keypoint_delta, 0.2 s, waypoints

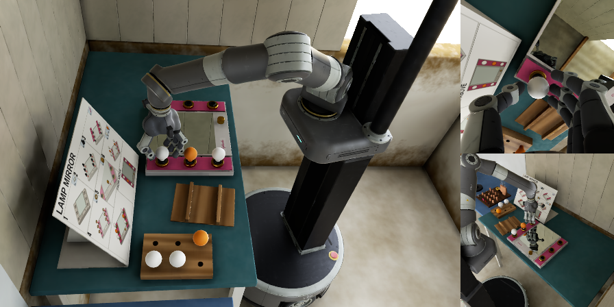R -119 989 906, 0 100 0, 82 0 57, 48, tips 0 -37 176, 30 34 178, 0 35 179, -30 34 178. Base. Camera 1923, 8 73 68, 99 -11 0

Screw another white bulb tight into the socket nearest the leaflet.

R501500499524500479475500522t500501500i500500500m500500500r500500500 B500500500
